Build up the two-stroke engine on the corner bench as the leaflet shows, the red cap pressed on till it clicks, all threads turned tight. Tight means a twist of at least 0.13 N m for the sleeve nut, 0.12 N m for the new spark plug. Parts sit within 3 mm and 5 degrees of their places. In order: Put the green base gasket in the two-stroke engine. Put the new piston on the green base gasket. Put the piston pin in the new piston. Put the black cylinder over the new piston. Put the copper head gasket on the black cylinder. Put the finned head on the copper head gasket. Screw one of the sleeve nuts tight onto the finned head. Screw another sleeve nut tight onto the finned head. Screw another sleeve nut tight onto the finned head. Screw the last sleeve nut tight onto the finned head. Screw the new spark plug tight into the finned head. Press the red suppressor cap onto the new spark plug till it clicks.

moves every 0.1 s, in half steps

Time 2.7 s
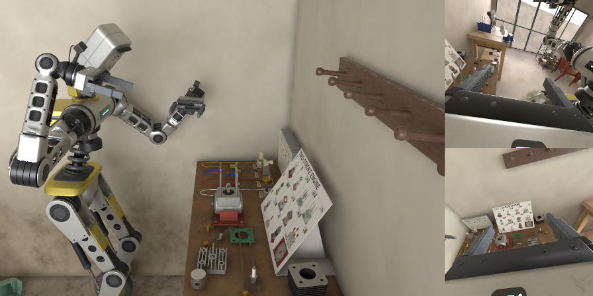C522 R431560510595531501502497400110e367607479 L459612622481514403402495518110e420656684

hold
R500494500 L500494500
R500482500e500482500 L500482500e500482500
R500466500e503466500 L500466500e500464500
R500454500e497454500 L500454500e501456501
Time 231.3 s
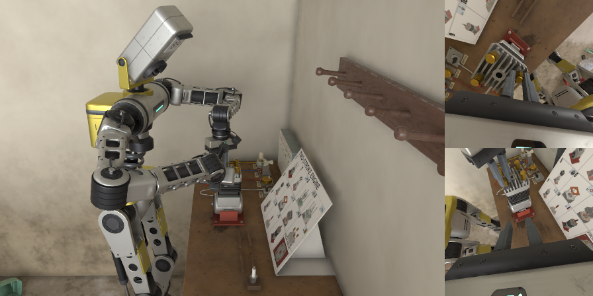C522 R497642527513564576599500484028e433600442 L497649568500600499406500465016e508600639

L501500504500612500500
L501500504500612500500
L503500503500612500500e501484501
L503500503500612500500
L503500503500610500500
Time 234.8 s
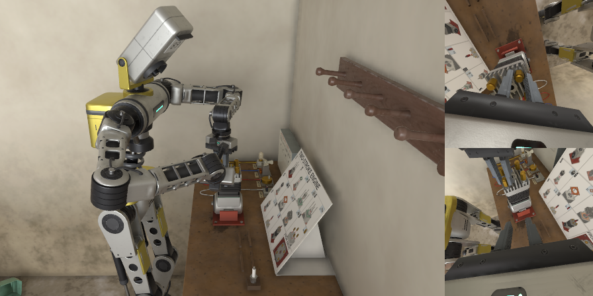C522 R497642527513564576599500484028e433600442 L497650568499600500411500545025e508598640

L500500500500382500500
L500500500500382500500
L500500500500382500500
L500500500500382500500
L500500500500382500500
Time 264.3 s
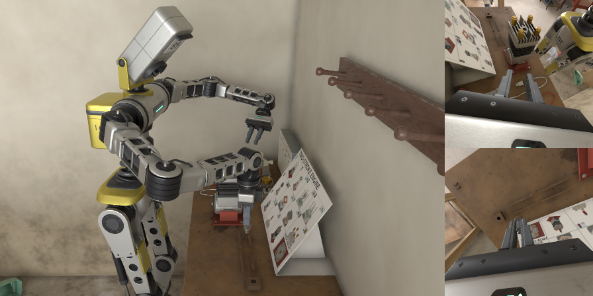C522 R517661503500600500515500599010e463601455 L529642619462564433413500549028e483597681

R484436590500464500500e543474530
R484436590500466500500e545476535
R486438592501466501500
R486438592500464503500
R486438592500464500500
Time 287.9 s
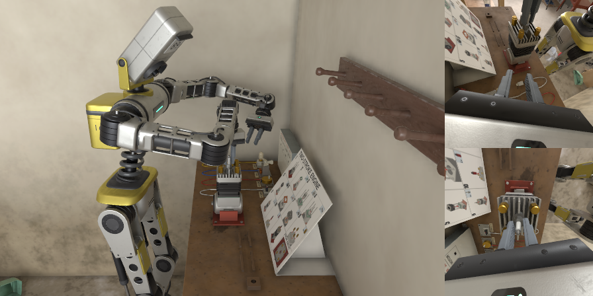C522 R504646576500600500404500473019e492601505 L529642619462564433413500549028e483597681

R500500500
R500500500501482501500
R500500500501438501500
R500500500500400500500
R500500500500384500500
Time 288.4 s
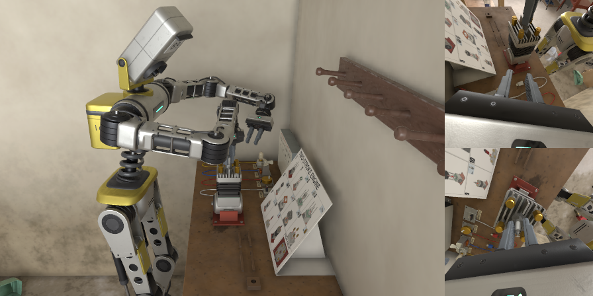C522 R504646576500600500431500427019e492600505 L529642619462564433413500549028e483597681

R500500500500382500500
R500500500500384500500
R500500500500384500500
R501500501500382500500
R500500500500382500500
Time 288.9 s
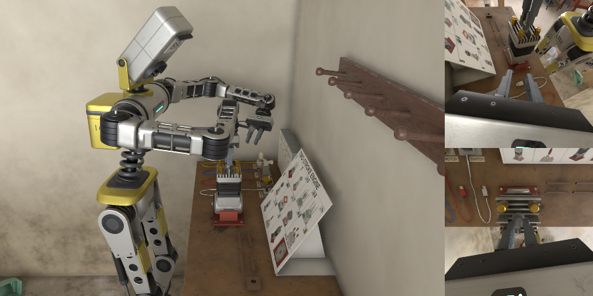C522 R504646576500600500535500406019e492597505 L529642619462564433413500549028e483597681

R500500500500384500500
R500500500500384500500
R500500500500384500500
R500500500500382500500
R500500500500382500500
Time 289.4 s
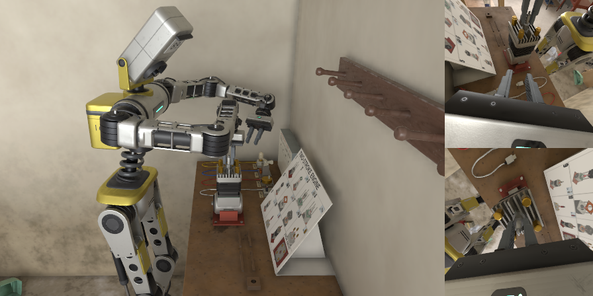C522 R504646576500600500599500490019e492595505 L529642619462564433413500549028e483597681

R500500500500384500500
R500498500500384500500
R500498500500382500500
R500500500500382500500
R500502500499384501500
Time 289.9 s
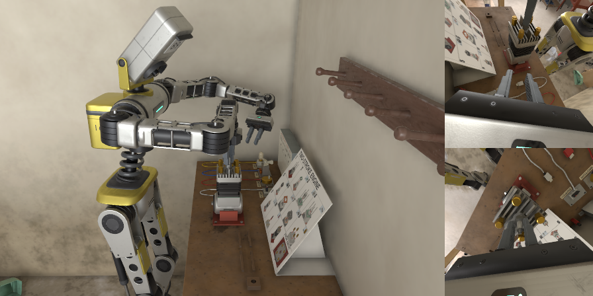C522 R504646576501600500553500585019e492593504 L529642619462564433413500549028e483597681

R500500500499384501500
R500500500500384500500
R501500499500384500500
R501500499500402500481
R500500500500446500500
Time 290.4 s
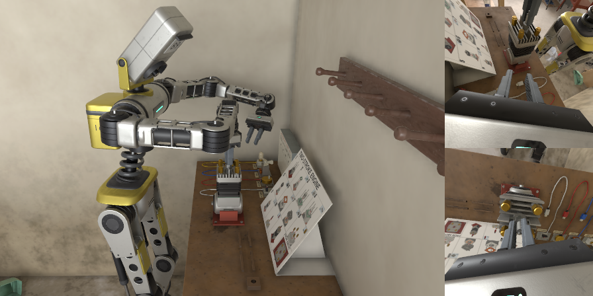C522 R504646576500600501459500591010e492592504 L529642619462564433413500549028e483597681

R500500500
hold
R500500497499520501500
R500500497499564501500e500510503
R500500497500602500500
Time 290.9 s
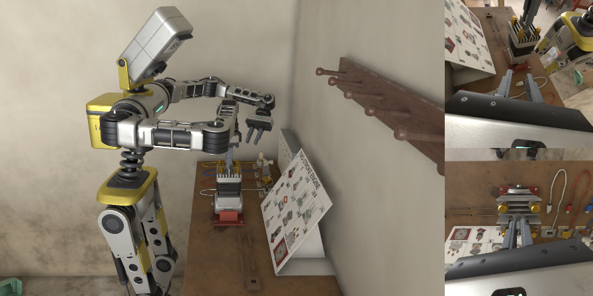C522 R504646576500600500486500599009e492593504 L529642619462564433413500549028e483597681

R500500497500616500500
R500500497500620500500
R500500497500620500500
R501500496500620500500
R501500496500620500500
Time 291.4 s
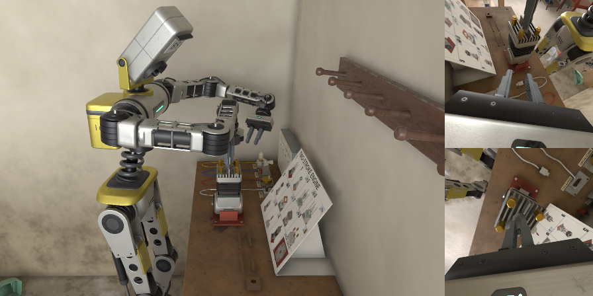C522 R504646576500600500583500556009e492594505 L529642619462564433413500549028e483597681

R500500494500620500500
R500500494500620500500
R499500496500618500500
R499500496500618500500
R499500496500620500500
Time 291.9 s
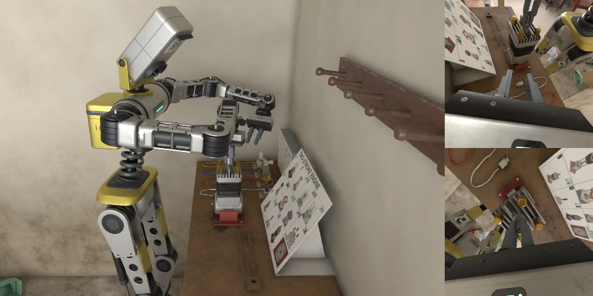C522 R505646576500600500587500451009e492596505 L529642619462564433413500549028e483597681

R497500494500620500500
R497500494500620500500
R496500496499620501500
R496500496499618501500
R497500497499618501500e499516501
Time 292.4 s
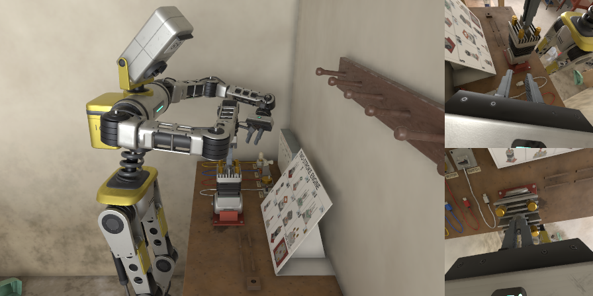C522 R505646576500600500495500400009e492597505 L529643619462564433413500549028e483597681

R497500497499620501500
R497500497500620500500
R497500497500618500500
R496500499500618500500
R496500499500600500500
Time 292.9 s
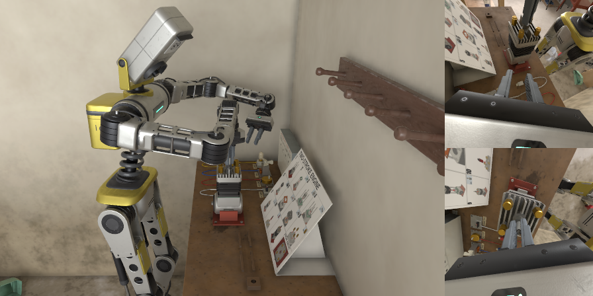C522 R505647576500600500409500459009e492601505 L529642619462564433413500549028e483598681

R499500499500556500500
hold
hold
R499500499500502500520
hold
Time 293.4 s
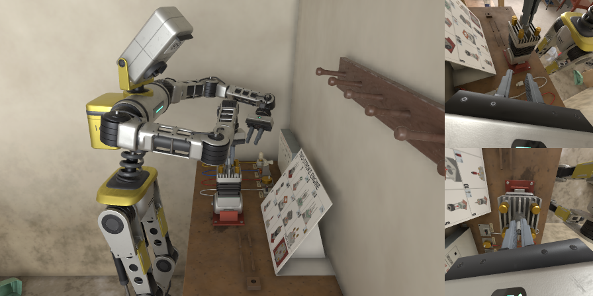C522 R505647576500600500404500473023e492601505 L529642619462564433413500549028e483598681

hold
hold
R499500501500496500500
R499500501500460500500
R500500500500414500500
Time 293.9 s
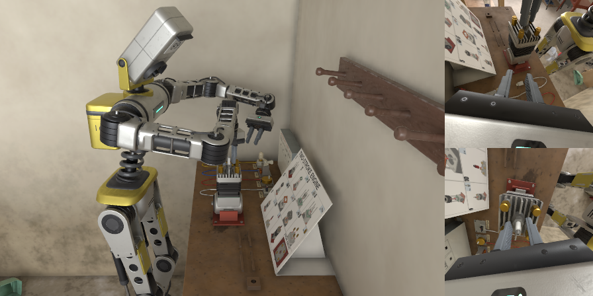C522 R504647576500600500412500453029e492601505 L529642619462564433413500549028e483598681

R500500500500390500500
R500500500499384501500
R500500500499382501500
R500500500500382500500
R500500500500382500500
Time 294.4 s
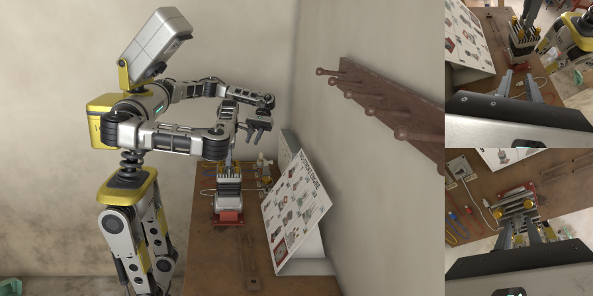C522 R504647576500600500502500400029e492598505 L529642619462564433413500549028e483598681

R500500500500384500500
R500500500501384501500
R500500500501382501500
R500500500500382500500
R500500500500384500500
